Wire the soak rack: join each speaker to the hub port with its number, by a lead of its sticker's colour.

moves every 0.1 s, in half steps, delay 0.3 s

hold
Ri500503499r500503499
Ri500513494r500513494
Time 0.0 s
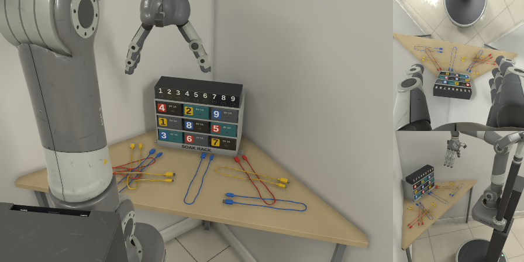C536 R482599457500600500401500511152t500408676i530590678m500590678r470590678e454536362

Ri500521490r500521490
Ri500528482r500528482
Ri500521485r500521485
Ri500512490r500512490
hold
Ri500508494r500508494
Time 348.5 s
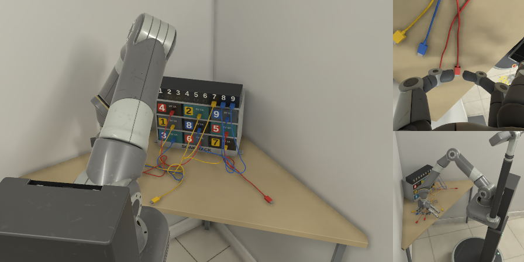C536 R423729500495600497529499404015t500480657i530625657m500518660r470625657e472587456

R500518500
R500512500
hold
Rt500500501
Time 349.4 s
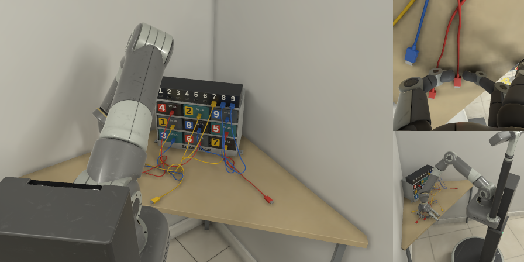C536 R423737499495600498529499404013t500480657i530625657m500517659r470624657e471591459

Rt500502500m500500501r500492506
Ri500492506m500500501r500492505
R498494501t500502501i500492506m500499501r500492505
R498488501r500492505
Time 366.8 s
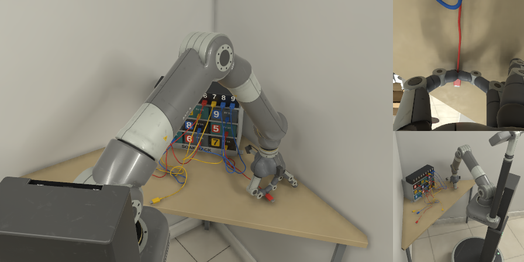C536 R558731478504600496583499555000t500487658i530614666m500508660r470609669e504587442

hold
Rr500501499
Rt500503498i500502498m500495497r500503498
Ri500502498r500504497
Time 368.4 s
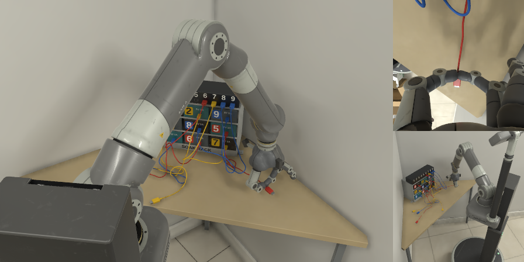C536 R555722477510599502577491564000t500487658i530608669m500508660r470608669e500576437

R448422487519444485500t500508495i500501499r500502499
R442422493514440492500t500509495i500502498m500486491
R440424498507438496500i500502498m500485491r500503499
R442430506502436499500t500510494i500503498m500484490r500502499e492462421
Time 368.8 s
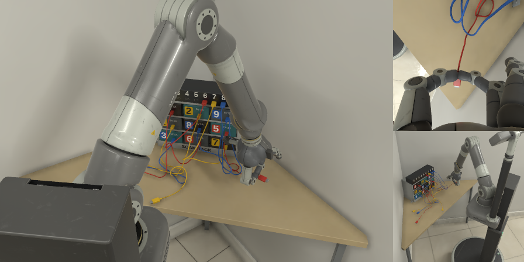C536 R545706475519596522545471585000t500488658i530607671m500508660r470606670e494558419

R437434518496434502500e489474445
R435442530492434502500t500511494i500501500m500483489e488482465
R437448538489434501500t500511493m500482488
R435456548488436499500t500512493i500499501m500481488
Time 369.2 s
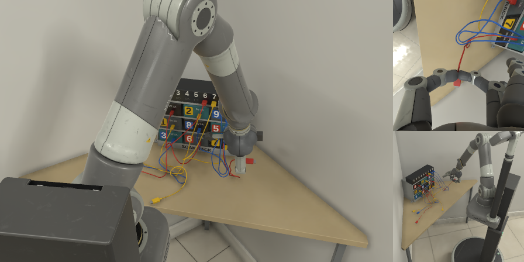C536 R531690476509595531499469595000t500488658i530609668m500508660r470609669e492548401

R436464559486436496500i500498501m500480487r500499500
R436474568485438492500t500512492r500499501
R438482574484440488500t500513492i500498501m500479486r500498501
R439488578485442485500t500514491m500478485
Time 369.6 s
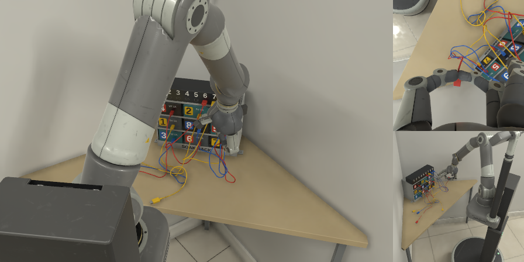C536 R517680486498597524452478585000t500488658i530609669m500508660r470609669e489547401

R441492581487444484500i500499501r500498501
R446498586492446484500i500498501m500477484r500499501
R450502588493448483500t500515490r500499501
R461502584497456486500i500498501m500476483r500498501
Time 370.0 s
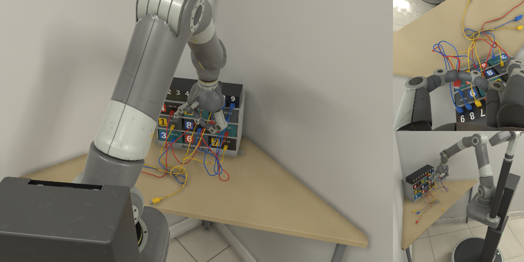C536 R504677502500599512418493556000t500488658i530607670m500508660r470607670e488552414

R472502576499468489500t500516490i500499501m500475482
R487502561501480493500t500516489i500498501r500498501
R497500545501490497500m500474481
R501500527502496499500t500517488i500497501m500473480r500498501
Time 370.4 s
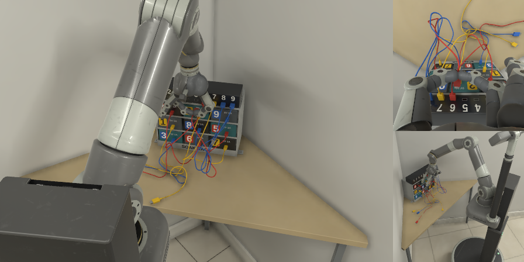C536 R495677521507599509404505526000t500488658i530605671m500508660r470605671e486560428

Rt500515490i500495503m500475483r500494503
R500500500t500512492i500492504m500480487r500492504
Rt500510494m500484490r500493504
Rt500508495i500498501m500487492r500498501
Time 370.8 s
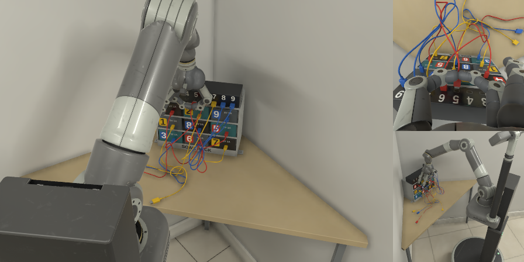C536 R495678527508599510402506521000t500488658i530602673m500508660r470602672e486564433

R501498502496500500500i500503499m500486492r500502499
R502496504488498502500
R502498508481498503500t500510494i500503498m500485490r500503498
R502498508479498502500i500501499m500484490r500502499
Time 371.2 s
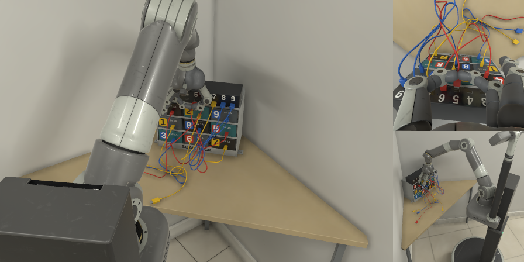C536 R495677527508599509402506521000t500488658i530597675m500508661r470597675e486564433

R502498508482498500500i500502499m500483489r500502499
R503498510t500511493i500503499r500503499
R503500510i500501500m500482488r500501500
R503500510t500512493i500497501r500497501
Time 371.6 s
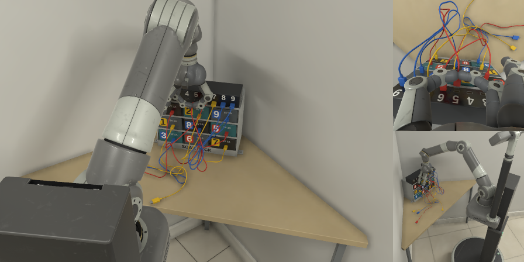C536 R495677529507600495402507519000t500488658i530600674m500508661r470600673e486571440

R502500508i500496502r500495502
R501500506i500496502r500495502
R500500504502498499500i500496502m500481488r500497502
R501498506504496498500t500513491m500479485
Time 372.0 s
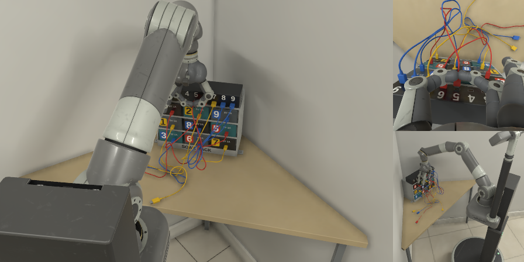C536 R496677531507600494402508519000t500488659i530599674m500508661r470599674e486573442

R501500506504496498500t500514491i500499500m500478485
R502500508504496500500t500514490i500501499m500477484r500501499
R500500509503496501500t500515490i500504498m500477483r500503498
R501498511502496499500i500505498m500476483r500505497
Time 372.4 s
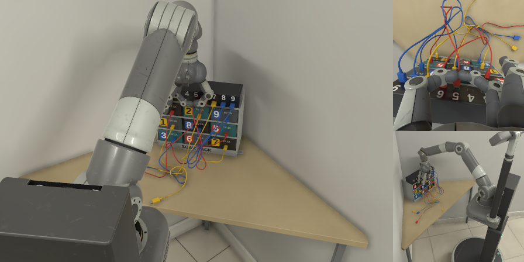C536 R496677531508600496402508517000t500488659i530596676m500508661r470596676e486573442

R501500515502496499500t500516489i500505498m500475482r500505497
R502500521i500504498r500505498
R505500527m500474481
R506500533
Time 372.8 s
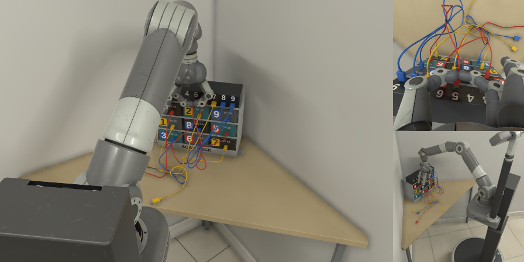C536 R496677531508600497401508515000t500488659i530601674m500508661r470600673e486572442

R505500536t500517488m500473480r500499500
hold
R506504533504496498500t500518487i500499500m500472479
Rt500519487i500499501m500471478r500499500
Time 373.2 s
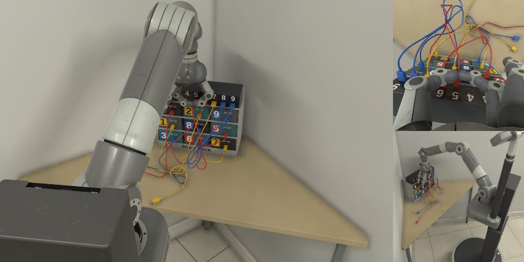C536 R496676531507600496402508516000t500488659i530603672m500508661r470603672e486574443

hold
R504502525t500520486i500498501m500470477r500499501
R502500508
R499500498t500520485m500469475r500498501
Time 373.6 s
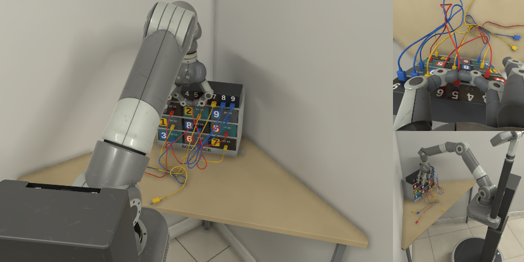C536 R496676531508600497402508516000t500488659i530602673m500508661r470601673e486573442

R498500492
R496498488t500520485i500499501r500498501
R498498488t500518487i500497501m500472479r500498501
R499500489t500515490i500494503m500477484r500494503
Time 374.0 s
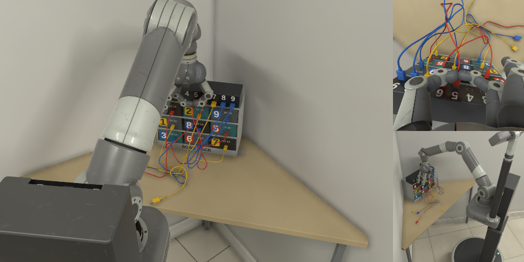C536 R495677531508600498401508514000t500489659i530600674m500508661r470599674e486571440

Rt500511492m500481488
Rt500509494i500498501m500485491r500498501
Rt500507495i500503498m500488493r500504498
Rt500505497i500509496m500492496r500509496
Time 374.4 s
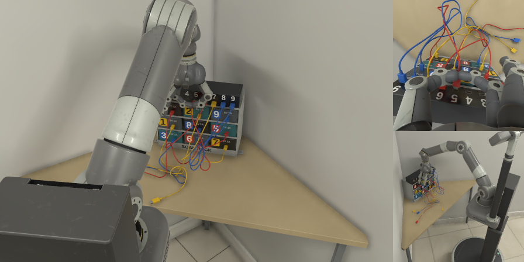C536 R495676528508600498401508514000t500488659i530595676m500508661r470595676e486569439

R500500500498500496500t500504497i500513493m500493496r500513494
R498500501496500488500t500505497i500513493r500512493
R496502502495500482500
R496502502493500479500t500506496i500505497m500491495r500505497
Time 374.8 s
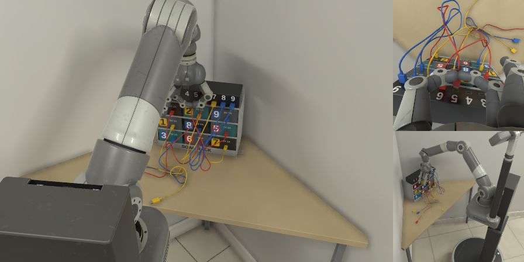C536 R495676528508600498401509514000t500488659i530600674m500508661r470600674e486569439

R498502501493500479500r500502499
R499502498493500479500t500507496i500500499m500490494
R498502501494500485500i500499501m500489493r500498501
R501502506496500493500t500508495i500498502m500488493r500497501
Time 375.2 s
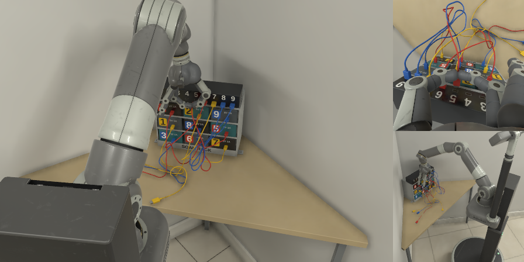C536 R495677529523597493404524514000t500488659i530611668m500507661r470611667e478570443

R506502511i500497502r500497502
R503500510t500509495m500487492r500497502
R499498507t500509494i500498501m500486491r500497502
R499498507502500499500t500510494i500497502r500496502
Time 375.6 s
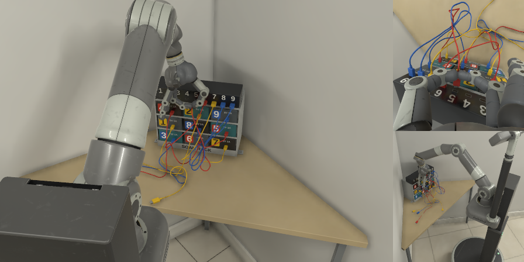C536 R496677530530595490406531513000t500488659i530609669m500507661r470608669e475573446

R501500506i500496502m500485490r500496502
Rt500511493m500484490r500496502
R501500506503498501500m500483489r500498501
R502500508504498500500r500501500
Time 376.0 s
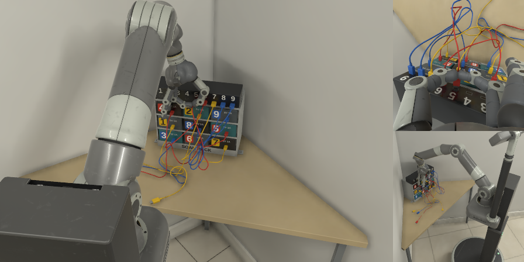C536 R495677531530595491406531513000t500488659i530605671m500508661r470604671e475573446

Rt500512492i500502499m500482488r500502499
R503500510i500503499m500481488r500503498
R503500514502498499500t500513492i500504498m500481487r500503498
R504498520t500513491m500480486
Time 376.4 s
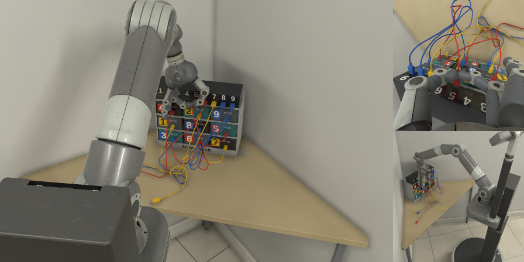C536 R495677531530595492406531513000t500488659i530603672m500508661r470604672e475573446

R505498527m500479486
R508500532503498501500t500514490m500478485
R507500535
Rt500515490m500477484
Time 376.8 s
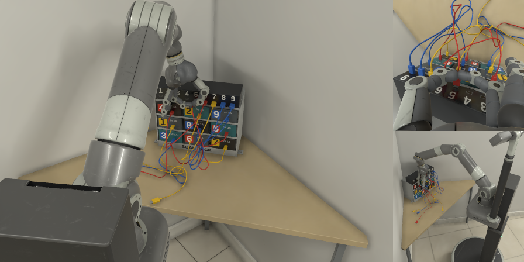C536 R495677531530595492406531514000t500488659i530607670m500508661r470607670e475573446

hold
Rt500516489i500499501m500476483r500499501
hold
R506502524i500498501m500475482r500498501
R502500508t500517488m500474481r500498501
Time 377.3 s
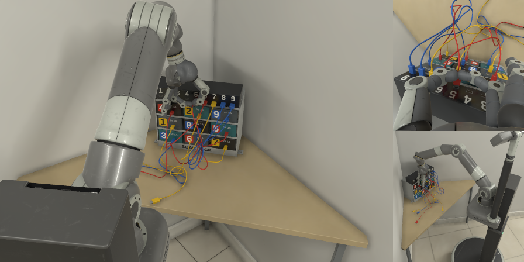C536 R495676531530595493406531514000t500488659i530607670m500508661r470607670e475574446

R499500498503496501500
R499500494505498502500t500518487i500498501m500473479r500499501
R499500494509500504500
R499502494516500509500i500496502r500496502
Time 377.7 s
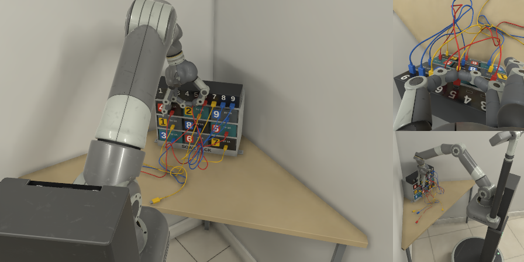C536 R495677531530595494406531513000t500488659i530605671m500508661r470605671e475572445

R502502495520500512500t500515490i500493504m500477484r500494503e530472463
R503502494520502512500t500513491i500492504m500479486r500494503
R503502496515502508500t500516489m500476483r500494503
Rt500515489i500496502r500494503
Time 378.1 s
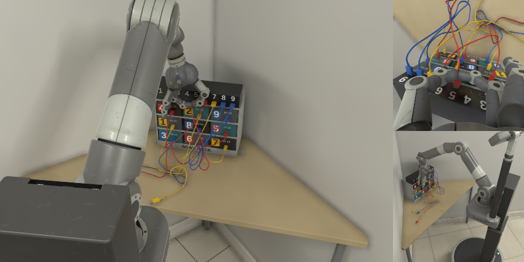C536 R495677530525597505404524516000t500488659i530601673m500508661r470601673e479566439

Rt500512492i500496501m500481487r500495502
Ri500498501
Rr500499500
hold
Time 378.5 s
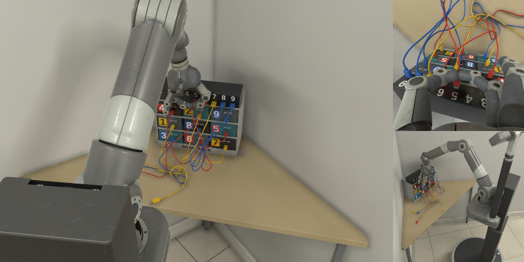C536 R495677530522597511404519519000t500488659i530595676m500507661r470596676e481564435

R500500500498500501500
R501500502488500499500
R501500502480500497500
R498502505482500496500t500513491i500501499m500479486r500501500
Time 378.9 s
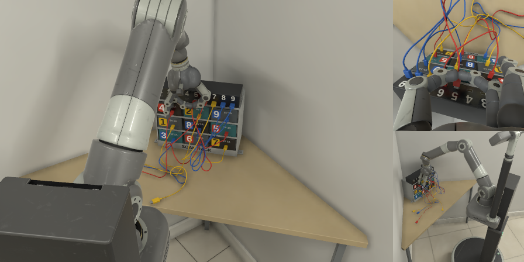C536 R495677530521597511404519519000t500488659i530594677m500508661r470594677e481564435

R498502505487500498500t500516489m500476483
Ri500499500r500499500
R501498502t500512492m500481487r500498501
Rr500499500
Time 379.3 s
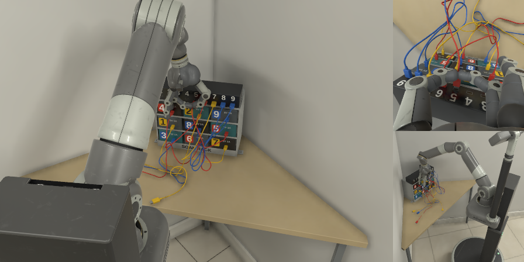C536 R495678530523597499404523516000t500488659i530594677m500508661r470594676e480568440

Ri500501500
Ri500501500r500501500
hold
R501500502
hold
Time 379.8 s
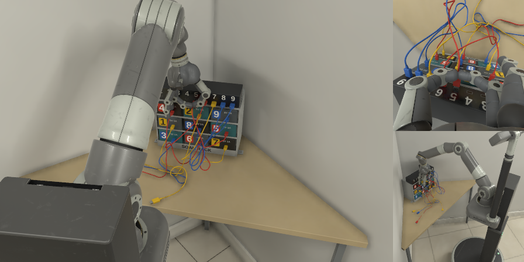C536 R495678530523597498404523516000t500488659i530594676m500508661r470594677e479570442

R502500504
R501500506
hold
Rt500515490m500477484
Rt500517488m500474481
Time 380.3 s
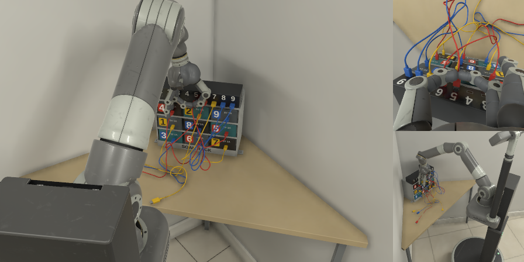C536 R496678531523597498404523516000t500488659i530594677m500508661r470594677e479570442

Rt500519487m500471478
Rt500522484m500467473r500500499
R500498504497500499500t500524481m500465469
R501498506m500464469
R500498509497498499500r500501500
R500496509496496500500
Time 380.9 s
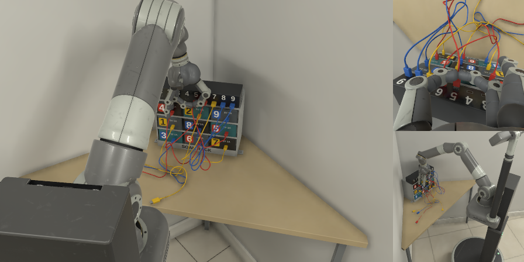C536 R496678531523597498404523516000t500489659i530594677m500508661r470594677e479571443

R501496515497498499500
R502498521
R504498525502498499500
R505496527
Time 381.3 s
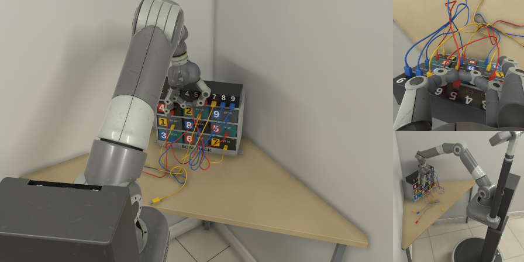C536 R496677531523597495404524514000t500489659i530594677m500508661r470595676e479573445

R504498520
hold
hold
R503500510t500521483i500503498m500467472r500503498
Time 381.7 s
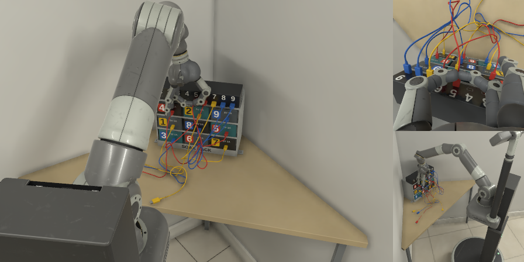C536 R496677533524597495404524514000t500489659i530594677m500508661r470595676e479574446

R501500502t500510491i500515492m500483486r500513493
R500500500t500496498i500522487m500503496r500524485
Rt500491500i500526483m500510499r500521488
Rt500490500m500512500r500520486
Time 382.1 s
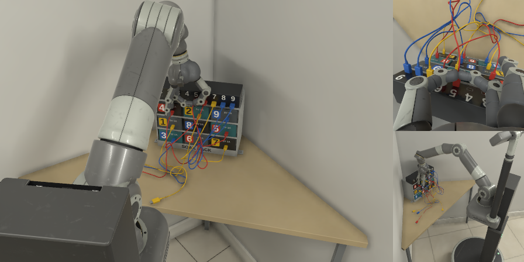C536 R496677533524597495404524514000t500489659i530596676m500508661r470595676e479573445

Rt500490500i500511492
R500500496t500496500m500504501r500507494
R498498492
R491488482500498500500t500501500r500501499
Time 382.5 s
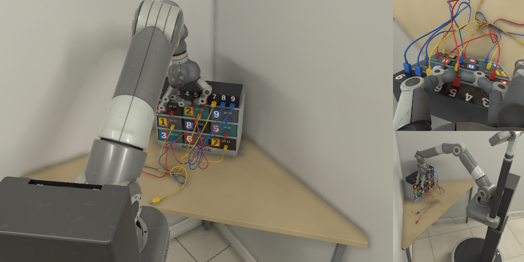C536 R496677533524597496404524514015t500480658i530623658m500518660r470623659e478573445

R480478472500494500500
R458478464502484504500t500501500
R435490460501472506500
R415508459499462507500
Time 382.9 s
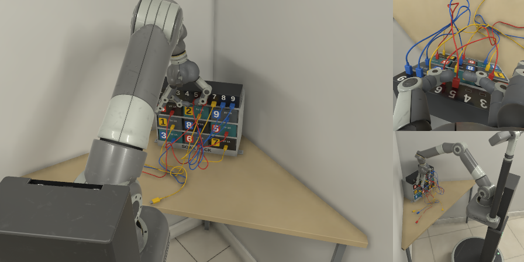C536 R494675529524597496404525512016t500479658i530624658m500519660r470624657e478569441

R404524465500454509500
R401536471500450509500
R403544475500446509500
R403550479498444510500e506508506
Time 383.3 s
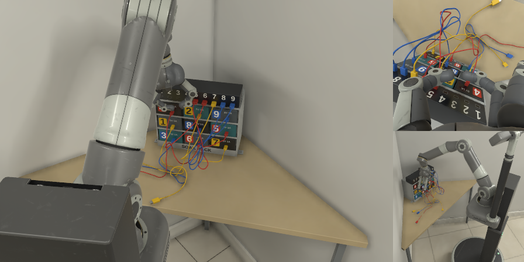C536 R476676521519598503403520485016t500479658i530624658m500519660r470624658e475561433

R406554482498446508500e507516517
R410556484498446508500
R409556487498444508500
R410558489496444509500
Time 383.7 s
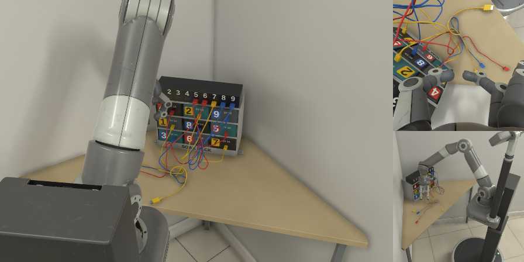C536 R455687516511599508417514447016t500479658i530624658m500519660r470624658e475562435

R410560489495444507500
R410560489495444507500
R413560490494444506500
R416560491494446506500
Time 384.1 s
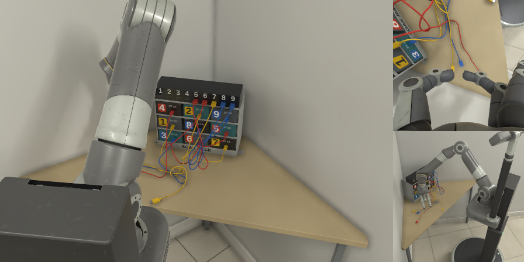C536 R435700514502600508446508416016t500479658i530624658m500519660r470624658e474569443

R420560490494450506500
R432554491496458505500
R448548492496466502500
R468538495498478501500
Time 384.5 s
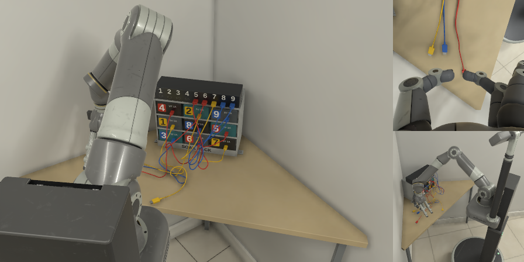C536 R416713511497600502485501401016t500479658i530624658m500519660r470624658e470582453

R484528500498490501500
R496516500
R500506500501498502500
hold
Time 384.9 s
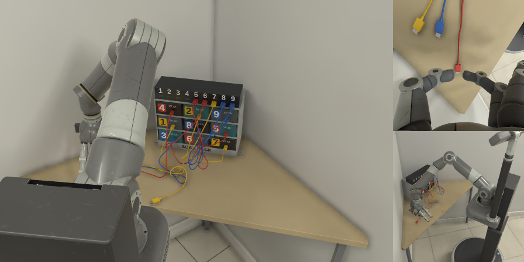C536 R407722510496600499503499400016t500479658i530624658m500519660r470624658e466590459

hold
R500498500500502500500
hold
R500512500
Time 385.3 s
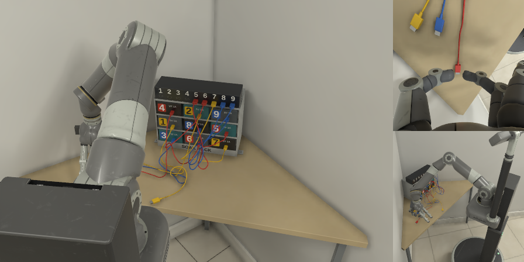C536 R407723510495600499504499400016t500479658i530624658m500519660r470624658e466590459

R499532498
R499548498
R497552499
R499544498500498500500
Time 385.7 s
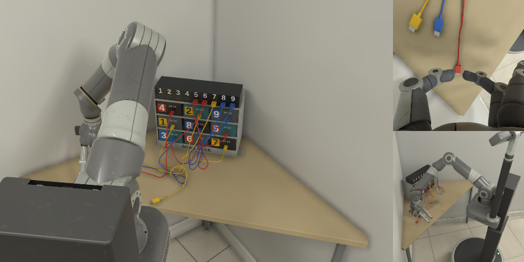C536 R407726510495600499503499400016t500479658i530624658m500519660r470624658e465592460

R499532498
R500522500
R500514500
R500508500
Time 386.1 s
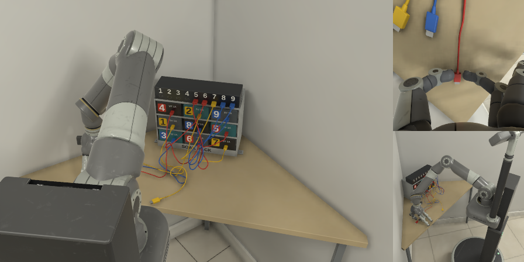C536 R407736510495600499504499400016t500479658i530624658m500519660r470624658e464598463

hold
hold
Rt500504500m500495500r500501499
hold
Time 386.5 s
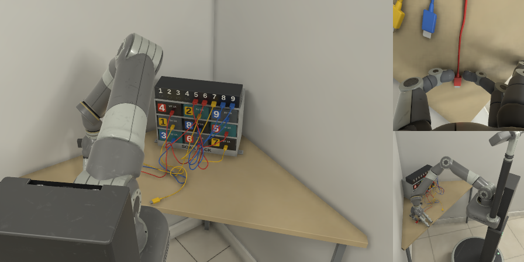C536 R407737510495600499504499400015t500480658i530624658m500518660r470624658e463600463

Rm500495500
Rt500503500m500495500
Rt500503500m500495500
hold
Rt500503501m500496501
